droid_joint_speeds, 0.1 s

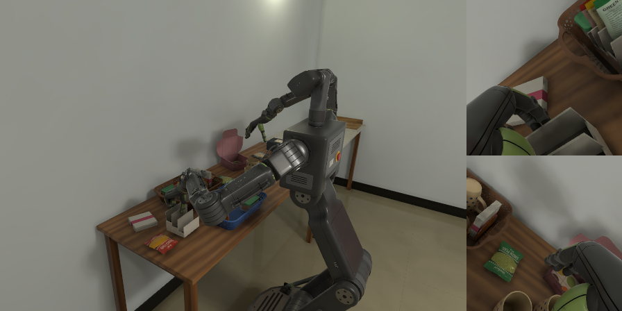R joints -20 127 21 128 79 -46 68, 433 -269 315, 0 0 -100, 100 0 0, 96, tips 15 -12 123, 21 106 124, 4 106 125, -13 107 122, -28 104 102. L joints 45 57 -59 104 38 -62 51, 523 286 102, 1 0 -100, -100 -4 -1, 32, tips 15 -23 124, 24 -70 125, 7 -70 125, -10 -41 58, -22 -41 53. Torso joints 464. Base. Camera -334 1153 830, 51 -78 -36, -84 -55 2

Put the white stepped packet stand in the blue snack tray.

[0.01, 0.00, 0.00, 0.00, 0.01, 0.00, -0.01, 0.00, 0.000, 0.000, 0.000, 0.000, 0.000, 0.000, 0.000, 0.000, 0.000, 0.000, 0.000, 0.000, 0.000, 0.000, 0.000, 0.26, 0.20, -0.08, 0.35, 0.12, -0.14, -0.27, 0.82, 0.000, 0.000, 0.000, 0.000, 0.000, 0.000, 0.000, 0.000, 0.000, 0.000, 0.000, 0.000, 0.000, 0.000, 0.000, -0.002, 0.000, 0.000, 0.00]
